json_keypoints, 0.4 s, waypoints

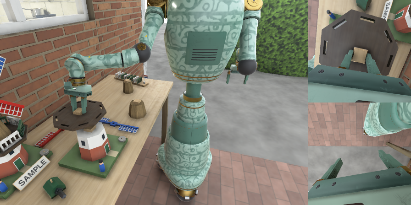R 133 -319 887, -1 0 -100, 0 100 0, 110. L -378 585 958, -24 6 -97, 22 97 1, 40. Base. Camera -1036 196 1402, 86 5 -51, 6 -100 -1
{"right": {"points": [134.0, -319.9, 1007.5, 133.4, -384.5, 887.3, 133.1, -254.5, 887.7]}, "left": {"points": [-349.2, 577.9, 1074.6, -371.4, 614.1, 958.5, -384.7, 556.1, 958.2]}, "base": [0.0, 0.0, 0.000]}

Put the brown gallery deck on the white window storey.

{"right": {"points": [134.0, -320.5, 1007.3, 133.4, -384.9, 887.0, 133.1, -254.9, 887.6]}, "left": {"points": [-400.7, 524.1, 1075.4, -423.8, 554.5, 959.0, -434.8, 506.2, 959.1]}}
